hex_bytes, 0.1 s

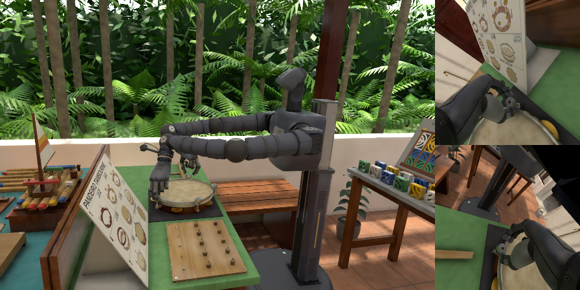R -119 497 1327, 0 100 0, 99 0 -17, 31, tips 15 25 124, 24 71 125, 6 71 125, -10 40 65, -21 39 59. L -227 509 1078, 0 100 0, 13 0 99, 21, tips 15 -28 124, 24 -64 125, 6 -65 125, -10 -40 66, -21 -39 60. Base. Camera 581, 1 26 97, 100 -4 0

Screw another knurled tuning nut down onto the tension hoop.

7FD7FF830800800800A658007E37F38007F18118008008008008008008008008008037FD8038018009C4F8B8107C47E47FA82B7F98008257ED800800800800800800800800800
